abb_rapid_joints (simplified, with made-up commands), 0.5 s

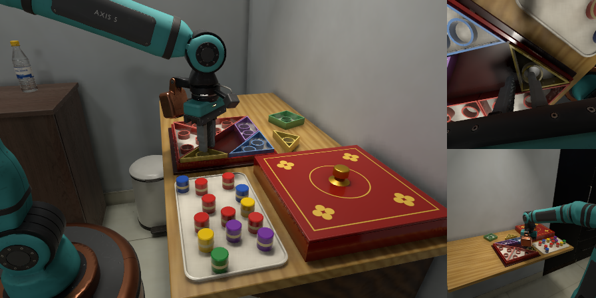R joints -7 -11 123 0 68 -135, 518 59 46, 0 0 -100, -61 -79 0, 22. Camera 499 -579 366, 8 88 -46, 100 -10 0
MoveAbsJ [-7.4,-10.7,122.5,-0.1,68.2,-135.1], v10, fine, tool0;
g_MoveTo 22.4;

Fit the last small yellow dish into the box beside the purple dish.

MoveAbsJ [-9.2,-1.9,110.8,-0.1,71.1,-133.3], v200, fine, tool0;
